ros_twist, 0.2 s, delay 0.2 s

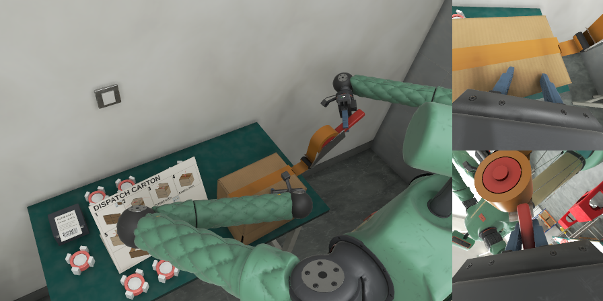R 540 -470 339, -73 62 -30, -4 -47 -88, 22. L 501 -118 229, 64 -36 -68, -49 -87 0, 55. Base. Camera 5 567 1375, 51 -41 -75, -59 -81 5

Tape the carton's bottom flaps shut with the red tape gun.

right_twist: {linear: {x: 0.052, y: 0.052, z: 0.025}, angular: {x: -0.40, y: -0.11, z: -0.29}}
right_gripper: {position: 0.000}
left_twist: {linear: {x: 0.026, y: 0.005, z: 0.077}, angular: {x: 0.05, y: 0.03, z: -0.04}}
left_gripper: {position: 0.055}
cmd_vel: {linear: {x: 0.000, y: 0.000}, angular: {z: 0.00}}
